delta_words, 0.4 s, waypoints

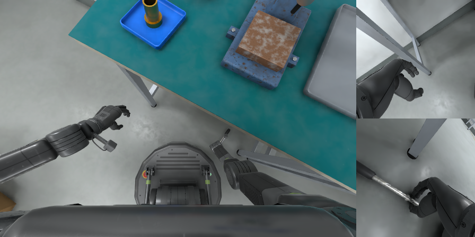R 315 982 -87, -12 99 12, 79 17 -59, 24, tips 15 26 124, 23 65 124, 6 65 124, -10 40 66, -21 39 59. L -245 530 79, 1 100 -4, -35 -4 -94, 40, tips 15 -19 124, 23 -74 125, 6 -74 125, -10 -40 66, -21 -39 60. Base. Head 0 52. Camera 998, 0 99 16, 100 0 0

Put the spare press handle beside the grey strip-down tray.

R left 4 down 2 away 1 tipleft 1 close 2t500504500i501500501m501500501r500500499l501500500 L right 0 open 1t500500500i500500500m500500500r500500500l500500500 B500500500
